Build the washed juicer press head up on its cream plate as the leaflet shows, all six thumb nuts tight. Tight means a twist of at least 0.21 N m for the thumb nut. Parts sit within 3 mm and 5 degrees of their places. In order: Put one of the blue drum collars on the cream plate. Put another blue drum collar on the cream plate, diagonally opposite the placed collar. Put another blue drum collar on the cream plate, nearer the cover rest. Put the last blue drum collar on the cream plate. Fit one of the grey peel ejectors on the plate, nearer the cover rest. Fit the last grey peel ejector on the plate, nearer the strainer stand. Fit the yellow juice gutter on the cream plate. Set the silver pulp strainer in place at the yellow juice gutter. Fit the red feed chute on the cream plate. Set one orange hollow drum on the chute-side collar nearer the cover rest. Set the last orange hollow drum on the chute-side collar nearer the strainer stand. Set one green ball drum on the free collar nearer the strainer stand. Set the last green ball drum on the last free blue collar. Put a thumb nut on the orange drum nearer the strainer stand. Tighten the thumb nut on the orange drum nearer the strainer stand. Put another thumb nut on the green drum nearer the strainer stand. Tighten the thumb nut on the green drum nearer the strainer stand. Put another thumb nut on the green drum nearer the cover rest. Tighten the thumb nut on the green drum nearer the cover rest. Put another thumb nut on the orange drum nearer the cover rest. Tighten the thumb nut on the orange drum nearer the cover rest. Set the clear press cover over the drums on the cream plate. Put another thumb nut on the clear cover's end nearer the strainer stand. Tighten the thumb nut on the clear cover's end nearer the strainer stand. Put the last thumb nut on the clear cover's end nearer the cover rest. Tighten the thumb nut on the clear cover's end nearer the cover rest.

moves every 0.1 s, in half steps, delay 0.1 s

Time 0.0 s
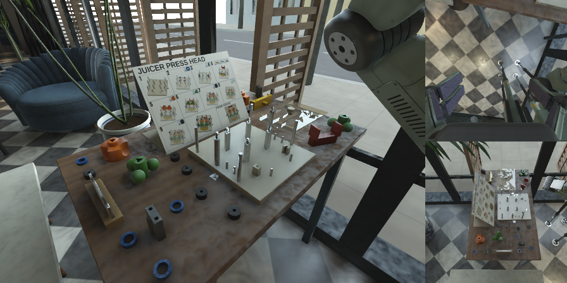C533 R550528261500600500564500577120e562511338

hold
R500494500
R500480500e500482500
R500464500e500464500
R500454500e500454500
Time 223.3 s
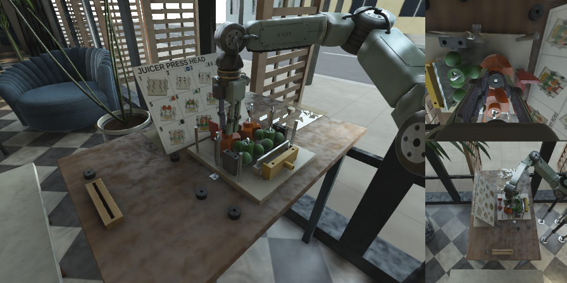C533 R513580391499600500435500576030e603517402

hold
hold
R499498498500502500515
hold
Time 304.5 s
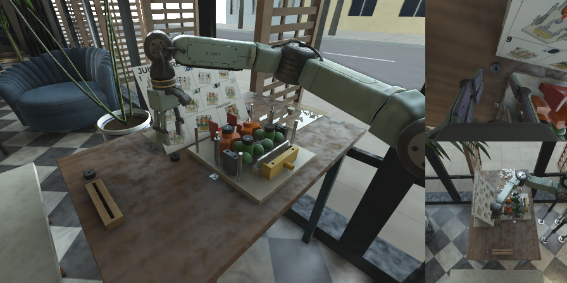C533 R470586385501600500560500580053e559536397

R500540500
R500528500
R500516500
R500508500
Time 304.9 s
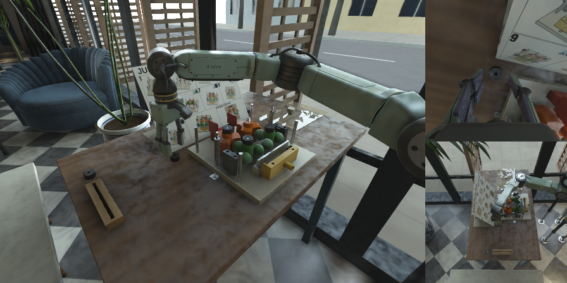C533 R470594385500600500560500580053e559541398

R500504500
R500504500
hold
R500502500
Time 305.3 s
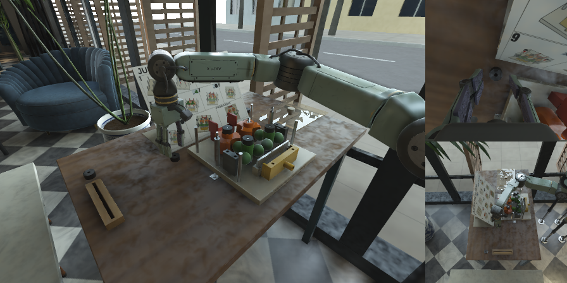C533 R470595385500600500560500580053e559541398

R500504500
hold
R500504500
hold
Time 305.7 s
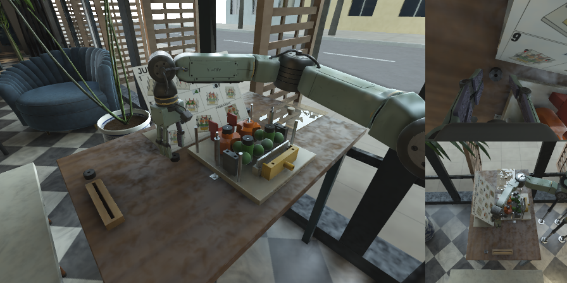C533 R470595385500600500560500580053e559542398

R500502500
R500502500
hold
hold
hold
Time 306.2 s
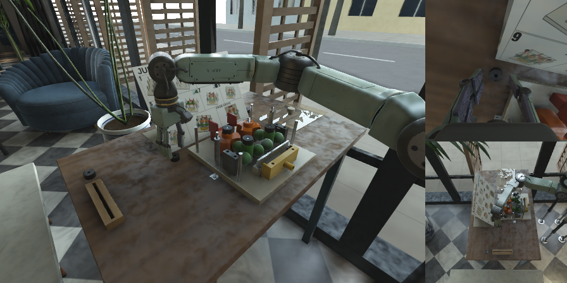C533 R470596385500600500560500580053e559542398

R500508500500500500492
R502518499
R502526499500498500500
R500528500
R499522498
